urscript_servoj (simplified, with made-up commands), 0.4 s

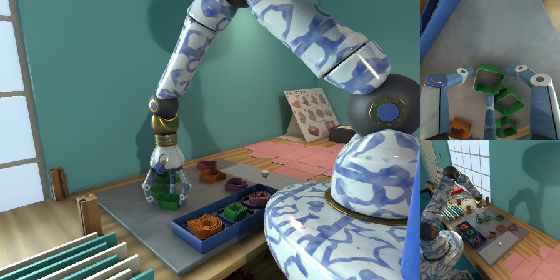R joints -26 40 -5 104 6 36 -2, 489 179 37, 0 0 -100, 94 34 0, 68, tips 0 -42 147, 36 21 146, -36 21 146. Torso joints 515. Base. Camera -122 499 354, 78 -59 -23, -61 -79 -3
servoj([-0.4603, 0.7023, -0.0863, 1.8121, 0.0961, 0.6314, -0.0306])
rq_move(134)
set_thumb([0.000, -0.042, 0.147])
set_index([0.036, 0.021, 0.146])
set_middle([-0.036, 0.021, 0.146])
set_torso([0.515])
set_base([0.000, 0.000, 0.0000])

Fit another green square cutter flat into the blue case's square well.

servoj([-0.4594, 0.7077, -0.0851, 1.8128, 0.0969, 0.6234, -0.0313])
rq_move(144)
set_thumb([0.000, -0.038, 0.147])
set_index([0.033, 0.019, 0.146])
set_middle([-0.033, 0.019, 0.146])
